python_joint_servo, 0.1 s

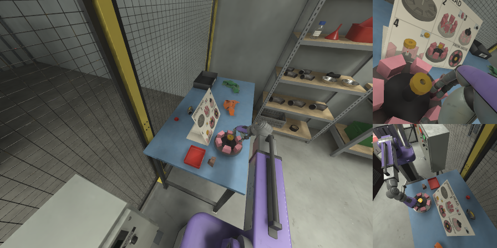R joints 2 87 86 30 -65 -56, 680 75 128, 0 0 -100, 68 73 0, 46, tips 15 17 121, 24 78 123, 6 77 123, -8 31 78, -18 32 70. Torso joints 705. Base. Camera 32 202 837, 64 26 -72, 38 -92 0
arm.servo_j([0.032, 1.525, 0.086, 0.530, -1.126, -0.984])
arm.gripper.move(0.046)
arm.move_thumb(0.015, 0.017, 0.121)
arm.move_index(0.024, 0.078, 0.123)
arm.move_middle(0.006, 0.077, 0.123)
arm.move_ring(-0.008, 0.031, 0.078)
arm.move_little(-0.018, 0.032, 0.070)
torso.move(0.705)
base.move(0.000, 0.000, 0.000)

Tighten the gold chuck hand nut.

arm.servo_j([0.049, 1.523, 0.060, 0.534, -1.132, -1.000])
arm.gripper.move(0.044)
arm.move_index(0.024, 0.074, 0.123)
arm.move_middle(0.006, 0.078, 0.123)
arm.move_ring(-0.009, 0.031, 0.077)
arm.move_little(-0.018, 0.032, 0.071)
base.move(0.000, 0.000, 0.001)
